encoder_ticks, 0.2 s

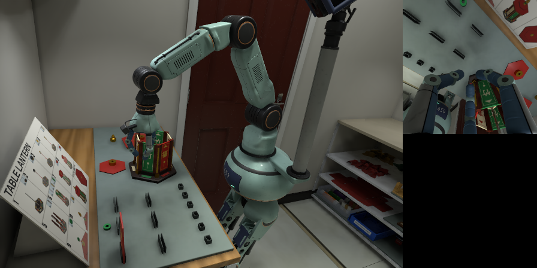R joints -8 23 96 -1 54 90, 507 69 195, 2 0 -100, 15 -99 0, 26, tips 0 -21 147, 18 11 147, -18 11 146. Torso joints 310. Base. Camera 664 823 626, -40 -82 -40, -92 38 13
1959,2314,3139,2037,2667,3066,26,0,-21,147,18,11,147,-18,11,146,310,0,0,2048

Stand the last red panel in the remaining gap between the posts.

1903,2364,3065,2035,2693,2929,26,0,-22,146,18,10,146,-18,11,146,310,0,0,2048
